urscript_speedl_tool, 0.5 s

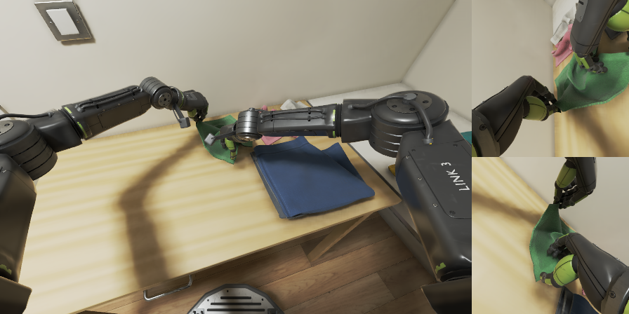R -25 508 473, -2 100 3, -42 -3 91, 44, tips 14 17 125, 21 76 126, 4 76 126, -12 77 121, -27 79 109. L -137 446 579, -11 93 35, -79 13 -60, 0, tips 16 -40 125, 22 -54 126, 3 -48 126, -13 -47 122, -28 -49 109. Base. Head 0 49. Camera 1345, 0 75 66, 100 0 0

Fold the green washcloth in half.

speedl(in_tool([0.001, 0.005, 0.029, -0.01, -0.01, 0.00]), a=5) # right
rq_move(138) # right
set_thumb([0.000, 0.000, 0.000]) # right
set_index([0.000, 0.000, 0.000]) # right
set_middle([0.000, 0.000, 0.000]) # right
set_ring([0.000, 0.000, 0.000]) # right
set_little([0.000, 0.000, 0.000]) # right
speedl(in_tool([0.000, 0.000, 0.000, 0.00, 0.00, 0.00]), a=5) # left
rq_move(255) # left
set_thumb([0.000, 0.000, 0.000]) # left
set_index([0.000, 0.000, 0.000]) # left
set_middle([0.000, 0.000, 0.000]) # left
set_ring([0.000, 0.000, 0.000]) # left
set_little([0.000, 0.000, 0.000]) # left
set_base([0.000, 0.000, 0.000])
set_head([0.00, 0.00])
